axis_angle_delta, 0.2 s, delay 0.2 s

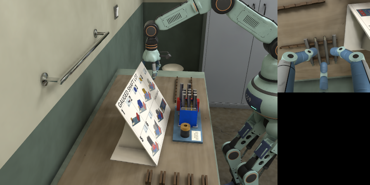R 589 -147 162, 0 0 -100, 84 54 -1, 34, tips 0 -25 147, 22 12 146, -22 13 146. Base. Camera 873 1107 750, -15 -87 -47, -98 18 -3

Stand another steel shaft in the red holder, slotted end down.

position: 2.4 -6.7 -4.3; rotation: -0.01 0.00 1.00 29.8; gripper: 3.4; thumb: 0.0 0.0 0.0; index: 0.0 0.0 0.0; middle: 0.0 0.0 0.0
base: 0.0 0.0 0.0
